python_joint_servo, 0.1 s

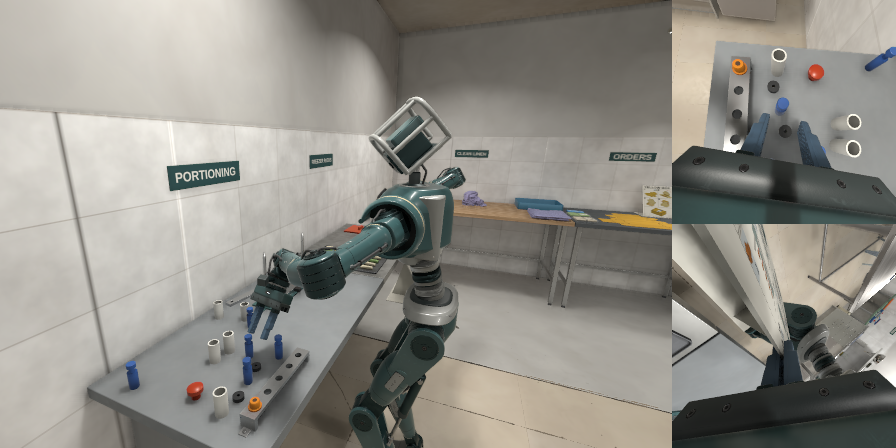R joints 58 121 -87 119 -51 92 -92, 108 -409 188, -40 61 -68, -87 -1 50, 2. L joints 67 80 -87 126 47 -98 -53, 351 447 130, 11 56 -82, 98 -20 0, 40. Torso joints 428. Base. Camera -145 1074 638, 38 -89 -25, -92 -39 1
right.servo_j([1.011, 2.103, -1.527, 2.070, -0.889, 1.598, -1.603])
right.gripper.move(0.002)
left.servo_j([1.164, 1.399, -1.515, 2.199, 0.822, -1.709, -0.918])
left.gripper.move(0.040)
torso.move(0.428)
base.move(0.000, 0.000, 0.000)

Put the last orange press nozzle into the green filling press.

right.servo_j([1.010, 2.103, -1.526, 2.070, -0.889, 1.600, -1.601])
right.gripper.move(0.000)
left.servo_j([1.127, 1.511, -1.513, 2.149, 0.852, -1.659, -0.876])
